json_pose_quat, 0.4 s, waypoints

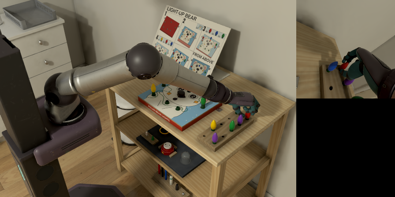R 648 -362 55, 29 -22 -93, 80 -49 36, 21, tips 15 27 124, 24 63 125, 6 64 125, -10 40 66, -21 39 60. Base. Camera -244 -885 876, 48 64 -60, 77 -63 -5
{"arm": {"position": [0.648, -0.362, 0.055], "rotation": [0.166, 0.860, 0.477, 0.074], "gripper": 0.021, "thumb": [0.015, 0.027, 0.124], "index": [0.024, 0.063, 0.125], "middle": [0.006, 0.064, 0.125], "ring": [-0.010, 0.040, 0.066], "little": [-0.021, 0.039, 0.060]}, "base": [0.000, 0.000, 0.000]}

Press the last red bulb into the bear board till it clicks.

{"arm": {"position": [0.648, -0.362, 0.072], "gripper": 0.016, "index": [0.024, 0.057, 0.125], "middle": [0.006, 0.057, 0.125]}}
